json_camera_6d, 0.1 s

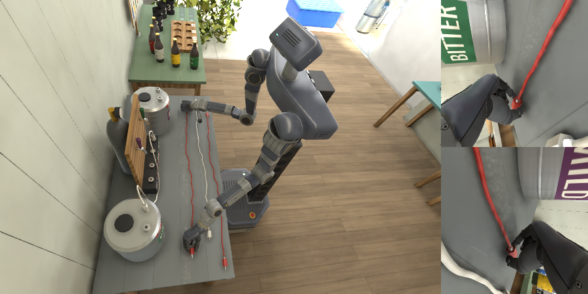R -249 -281 1607, -13 -17 98, -99 6 -12, 10, tips 15 29 124, 15 65 126, 7 44 74, -10 40 66, -22 39 60. L -137 495 1063, 3 99 17, 99 -5 12, 8, tips 15 -31 125, 15 -66 126, 6 -43 74, -10 -40 66, -22 -39 60. Base. Camera 1913, 13 -58 -80
{"right": {"position": [-0.249, -0.281, 1.607], "rotation": [0.043, 0.984, 0.174, -0.991, 0.064, -0.120], "gripper": 0.010, "thumb": [0.015, 0.029, 0.124], "index": [0.015, 0.065, 0.126], "middle": [0.007, 0.044, 0.074], "ring": [-0.010, 0.040, 0.066], "little": [-0.022, 0.039, 0.060]}, "left": {"position": [-0.137, 0.495, 1.063], "rotation": [-0.124, -0.162, 0.979, 0.992, -0.051, 0.118], "gripper": 0.008, "thumb": [0.015, -0.031, 0.125], "index": [0.015, -0.066, 0.126], "middle": [0.006, -0.043, 0.074], "ring": [-0.010, -0.040, 0.066], "little": [-0.022, -0.039, 0.060]}, "base": [0.000, 0.000, 0.000]}

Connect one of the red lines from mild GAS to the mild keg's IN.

{"right": {"position": [-0.248, -0.280, 1.609], "rotation": [0.046, 0.984, 0.172, -0.991, 0.067, -0.115], "gripper": 0.000, "thumb": [0.015, 0.033, 0.124], "index": [0.016, 0.057, 0.125], "middle": [0.007, 0.044, 0.074], "ring": [-0.010, 0.040, 0.065], "little": [-0.021, 0.039, 0.060]}, "left": {"position": [-0.135, 0.496, 1.066], "rotation": [-0.121, -0.167, 0.978, 0.992, -0.058, 0.113], "gripper": 0.000, "thumb": [0.015, -0.038, 0.123], "index": [0.016, -0.056, 0.123], "middle": [0.006, -0.043, 0.074], "ring": [-0.010, -0.040, 0.066], "little": [-0.021, -0.039, 0.060]}, "base": [0.000, 0.000, 0.000]}
